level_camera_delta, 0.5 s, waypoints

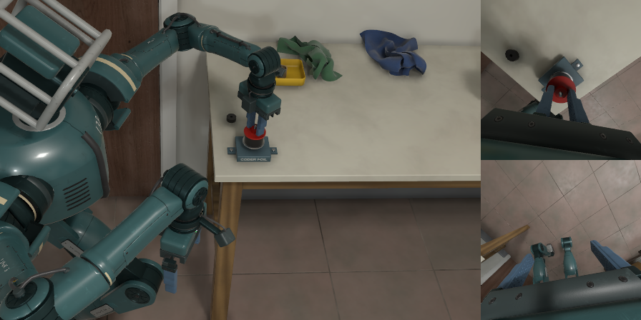R -30 997 720, 0 100 0, -30 0 -95, 110. L 126 1115 1239, -1 100 1, 64 1 -77, 27. Base. Camera 1205, 5 71 71, 100 -8 0

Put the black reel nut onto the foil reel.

L499481501500498500511 B500500500
